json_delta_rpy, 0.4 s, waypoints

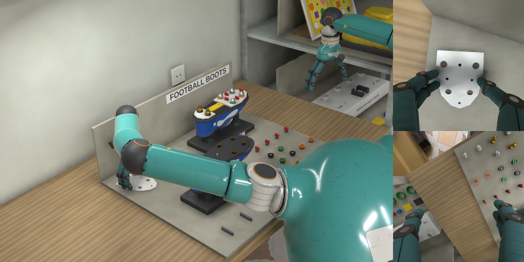R 542 -275 217, 0 0 -100, 0 100 0, 126, tips 0 -75 146, 12 74 147, -12 74 147. L 545 455 32, 0 0 -100, 60 -80 0, 70, tips 0 43 146, 12 -44 146, -12 -42 146. Base. Camera -942 797 1076, 81 -31 -50, -38 -92 -5

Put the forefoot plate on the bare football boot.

{"right": {"position": {"x": 0.2, "y": 0.0, "z": 0.1}}, "left": {"position": {"x": 0.3, "y": -0.3, "z": 10.9}, "rotation": {"roll": -0.2, "pitch": -0.1, "yaw": 0.0}, "grip": 0.44, "thumb": {"thumb_x": 0.0, "thumb_y": -6.0, "thumb_z": -0.3}, "index": {"index_x": 0.0, "index_y": 5.3, "index_z": -0.1}, "middle": {"middle_x": 0.0, "middle_y": 6.8, "middle_z": -0.2}}, "base": {"forward": -0.1, "left": 0.1, "turn_left": 0.0}}
